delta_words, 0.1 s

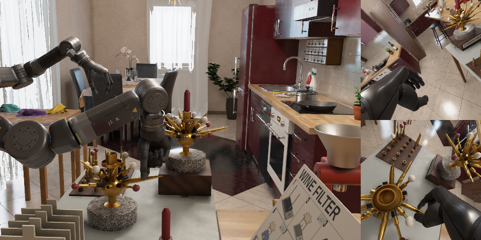R -87 348 955, -10 94 -34, 16 35 92, 4, tips 16 33 125, 16 60 126, 6 45 64, -10 42 57, -22 41 52. L -332 207 1577, 9 100 1, -99 9 -9, 26, tips 15 -26 125, 21 -67 125, 4 -67 125, -12 -67 122, -28 -70 109. Base. Camera 1391, 0 20 98, 100 -2 0

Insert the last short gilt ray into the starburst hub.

R right 2 up 15 away 6 open 8t500495499i499506499m500499506r500497504l501497503 L right 0 close 1t500500500i500500499m499500500r500500500l500500500 B500500500
